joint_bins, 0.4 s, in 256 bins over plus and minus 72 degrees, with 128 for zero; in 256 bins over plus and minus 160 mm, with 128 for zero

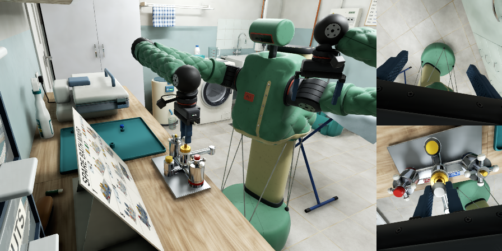R joints 110 21 -99 99 -72 85 -86, 721 79 1005, 0 0 -100, -30 -95 0, 24. L joints 131 78 -90 136 -54 110 -85, 416 361 1157, -1 0 -100, 50 -86 0, 110. Torso joints 528. Base. Camera 1226 622 1384, -63 -66 -41, -73 68 2

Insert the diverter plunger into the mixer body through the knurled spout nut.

127 128 127 129 127 127 128 0 128 128 128 128 128 128 128 255 128 128 128 128
